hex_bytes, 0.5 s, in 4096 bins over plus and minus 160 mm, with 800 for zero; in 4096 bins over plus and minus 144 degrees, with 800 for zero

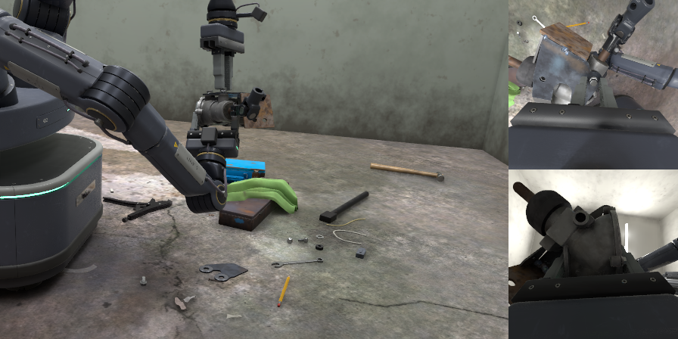R -65 217 1211, 1 -75 66, -98 14 17, 77. L -53 156 1159, 9 97 -23, -49 -16 -86, 21. Camera 612, 3 28 96, 100 -9 0

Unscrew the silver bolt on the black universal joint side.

8008008008008008006338048078048017FFB44CFB
